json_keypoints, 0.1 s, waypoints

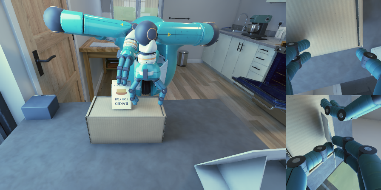R 439 -159 238, 69 -21 -69, 69 -12 72, 0, tips 0 -8 145, 12 5 147, -12 7 147. L 511 -64 193, 6 6 -100, 29 95 8, 77, tips 0 47 146, 12 -46 146, -12 -47 147. Base. Camera 988 -137 498, -86 10 -50, 9 100 4
{"right": {"points": [356.4, -133.6, 320.9, 432.3, -157.4, 230.5, 446.0, -159.7, 244.9], "thumb": [0.0, -7.8, 145.3], "index": [11.5, 5.3, 147.2], "middle": [-11.5, 7.0, 146.7]}, "left": {"points": [503.1, -71.6, 312.8, 524.8, -17.9, 197.1, 496.9, -109.9, 189.4], "thumb": [0.0, 47.3, 145.6], "index": [11.5, -46.0, 146.3], "middle": [-11.5, -46.6, 147.1]}, "base": [0.0, 0.0, 0.000]}

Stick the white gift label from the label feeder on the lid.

{"right": {"points": [356.7, -134.4, 320.6, 432.3, -158.1, 229.9, 446.5, -160.5, 244.7], "thumb": [0.0, -5.1, 143.9], "index": [11.5, 1.7, 145.0], "middle": [-11.5, 4.0, 145.3]}, "left": {"points": [503.9, -71.2, 312.0, 524.5, -16.9, 196.4, 497.9, -109.0, 188.5], "thumb": [0.0, 47.1, 145.6], "index": [11.5, -46.1, 146.4], "middle": [-11.5, -46.3, 147.3]}, "base": [-0.5, -0.4, 0.000]}
